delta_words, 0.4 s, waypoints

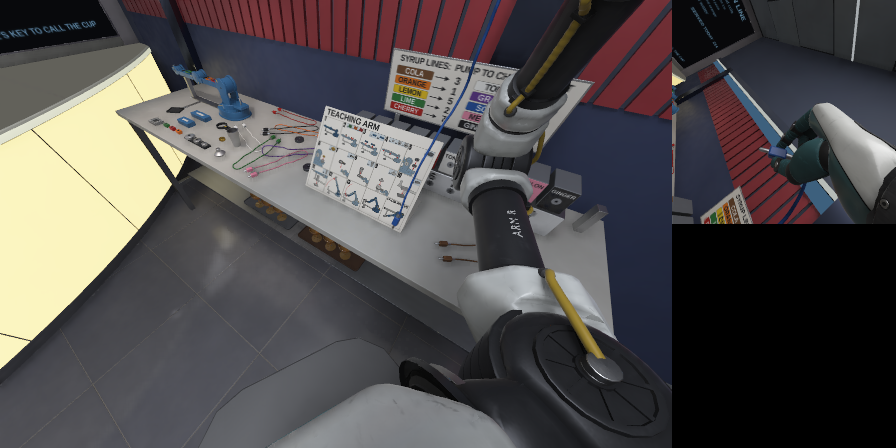R 158 -48 436, -11 52 85, -47 -78 42, 3, tips 15 33 124, 17 57 126, 6 45 62, -10 43 55, -22 42 51. Base. Head -25 48. Camera 600, 1 76 65, 100 -1 0

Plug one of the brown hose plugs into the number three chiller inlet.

R left 10 away 2 tipaway 0 close 3t502518494i502483493m500500500r500500500l500500500 B500500500
